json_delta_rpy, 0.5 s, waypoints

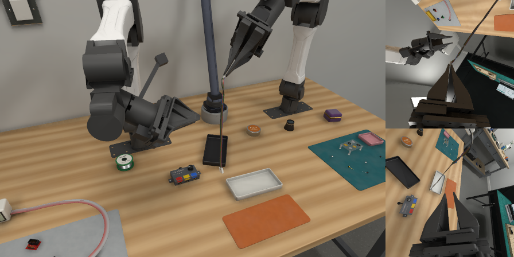R 304 -208 232, 25 81 -52, 66 25 71, 17. L 269 -109 311, 45 -77 -46, 67 63 -39, 3. Camera 768 -393 552, -76 30 -58, 37 93 0

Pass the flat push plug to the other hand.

{"right": {"position": {"x": 1.5, "y": -7.0, "z": -16.0}, "rotation": {"roll": 2.3, "pitch": 3.5, "yaw": -1.1}, "grip": 0.23}, "left": {"position": {"x": -21.4, "y": 13.9, "z": 5.0}, "rotation": {"roll": 8.6, "pitch": -6.7, "yaw": -15.4}, "grip": 0.02}}
